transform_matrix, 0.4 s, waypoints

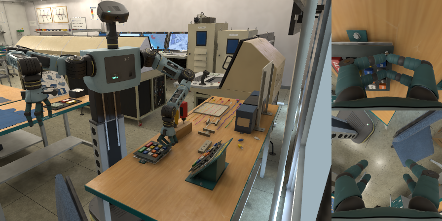R 201 -471 346, 1 1 -100, 76 -64 0, 78, tips 19 -47 131, 19 47 131, -19 47 131, -19 -47 131. L 358 118 34, 2 -9 -100, 97 25 0, 0, tips 19 7 109, 19 -8 109, -19 -6 108, -19 6 108. Base. Camera 1206 -708 703, -68 65 -35, 70 72 -1
right matrix: 0.645 0.764 0.006 0.201 0.764 -0.645 0.007 -0.471 0.009 0.000 -1.000 0.346; gripper: 0.078; thumb: 0.019 -0.047 0.131; index: 0.019 0.047 0.131; middle: -0.019 0.047 0.131; ring: -0.019 -0.047 0.131
left matrix: -0.246 0.969 0.021 0.358 0.965 0.247 -0.087 0.118 -0.090 -0.001 -0.996 0.034; gripper: 0.000; thumb: 0.019 0.007 0.109; index: 0.019 -0.008 0.109; middle: -0.019 -0.006 0.108; ring: -0.019 0.006 0.108
base: 0.000 0.000 0.000

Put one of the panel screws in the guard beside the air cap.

right matrix: 0.645 0.764 0.006 0.200 0.764 -0.645 0.007 -0.471 0.009 0.000 -1.000 0.346
left matrix: -0.246 0.969 0.023 0.359 0.965 0.247 -0.087 0.116 -0.090 0.001 -0.996 0.029; thumb: 0.019 0.003 0.106; index: 0.019 -0.002 0.104; middle: -0.019 -0.001 0.105; ring: -0.019 0.001 0.104
